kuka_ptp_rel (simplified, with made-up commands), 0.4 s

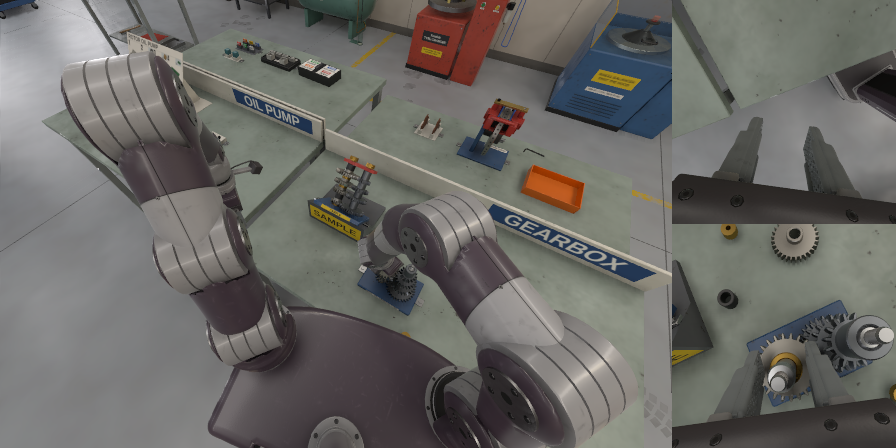R joints -43 15 59 88 -72 28 -40, 382 -22 961, 40 -23 -89, -50 -87 0, 44. L joints 40 22 -2 125 -1 36 94, 312 402 1102, -1 0 -100, -73 -68 1, 44. Torso joints 820. Base. Camera 9 24 1683, 52 17 -84, 31 -95 0

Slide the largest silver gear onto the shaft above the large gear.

R: PTP_REL {A1 0.26, A2 -4.82, A3 -9.74, A4 8.87, A5 9.34, A6 2.14, A7 -10.92}
L: PTP_REL {A1 -0.09, A2 0.02, A3 -0.01, A4 -0.03, A5 -0.04, A6 0.02, A7 0.12}
